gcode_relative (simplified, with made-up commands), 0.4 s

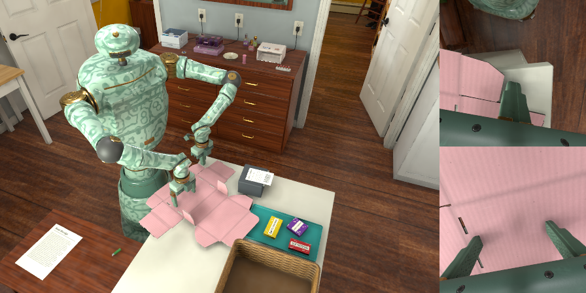R 464 -66 15, 0 0 -100, -2 100 0, 99. L 365 149 12, 0 0 -100, -2 100 0, 0. Base. Camera 1188 -603 1088, -52 55 -66, 73 68 -1

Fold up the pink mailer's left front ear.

T1 G91 G1 X0.0 Y0.0 Z0.0 A0.0 B0.0 C0.0 S99.7
T2 G91 G1 X1.7 Y0.0 Z-0.4
